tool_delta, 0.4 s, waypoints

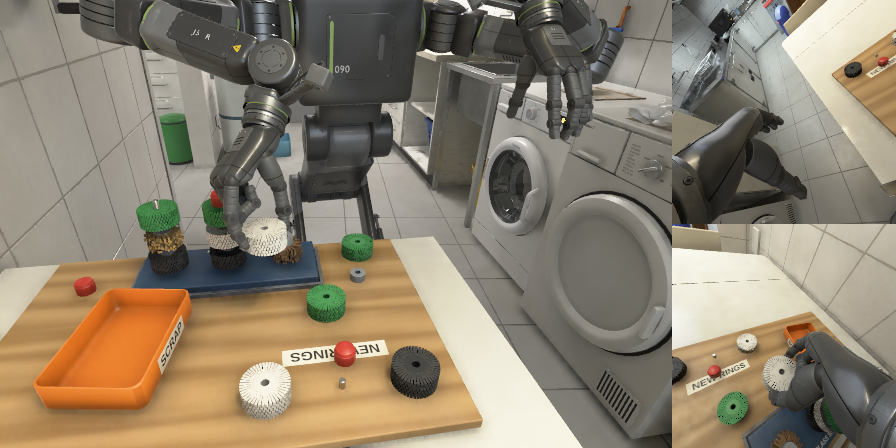R -94 267 449, 25 94 -23, -69 0 -73, 32, tips 15 15 124, 15 80 125, 7 45 63, -10 42 56, -22 42 51. L 316 161 621, 0 100 0, -20 0 98, 96, tips 15 12 123, 21 -106 124, 4 -106 125, -13 -107 122, -28 -104 102. Base. Camera 421, 0 49 87, 100 -1 0

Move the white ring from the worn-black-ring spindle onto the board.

R502538581499501501485t501515498i501485498m500500501r500500500l501499501 L500500501 B500499500
